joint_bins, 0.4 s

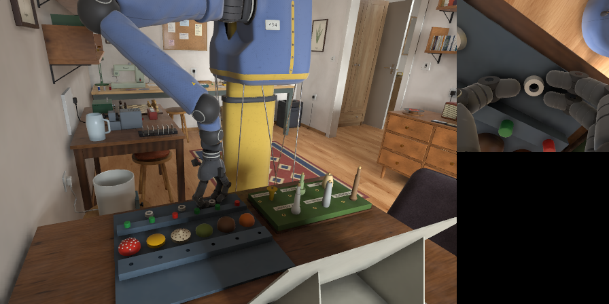R joints 76 66 -120 114 -51 -21 11, 498 -447 760, -1 1 -100, -50 86 1, 31, tips 0 -28 158, 15 26 160, -15 26 160. Torso joints 855. Base. Camera 1310 -721 1293, -86 35 -36, 37 93 3

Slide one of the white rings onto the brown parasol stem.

128 128 128 128 127 128 128 35 128 132 128 128 124 128 128 124 128 128 128 128 128
